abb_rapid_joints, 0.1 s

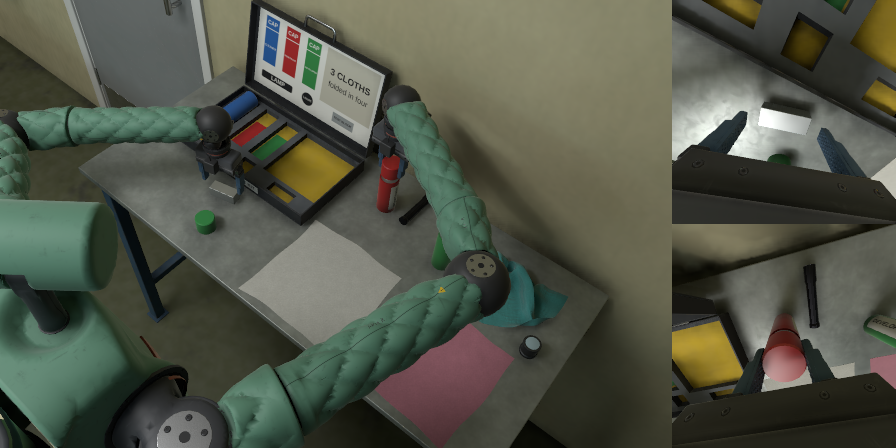R joints 92 21 -94 77 92 -87 56, 913 -14 152, 0 0 -100, 0 -100 0, 48. L joints 56 63 -61 120 75 -96 66, 650 336 56, 0 0 -100, 23 -97 0, 98. Torso joints 663. Base. Camera -34 -569 1317, 49 37 -79, 64 -77 3
T_ROB_R: MoveAbsJ [92.2,21.5,-93.9,76.9,92.4,-86.9,55.5], vmax, fine, tool0;
T_ROB_R: g_MoveTo 48.2;
T_ROB_L: MoveAbsJ [55.6,62.5,-60.9,120.2,75.1,-95.7,66.3], vmax, fine, tool0;
T_ROB_L: g_MoveTo 98.2;
Set_torso [663.5];
Set_base [0.0,0.0,0.0];

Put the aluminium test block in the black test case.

T_ROB_R: MoveAbsJ [91.7,21.4,-94.4,76.8,92.1,-86.3,55.6], vmax, fine, tool0;
T_ROB_R: g_MoveTo 41.6;
T_ROB_L: MoveAbsJ [55.0,62.5,-61.2,120.0,74.4,-94.9,66.2], vmax, fine, tool0;
Set_torso [667.9];
Set_base [0.1,0.0,0.0];
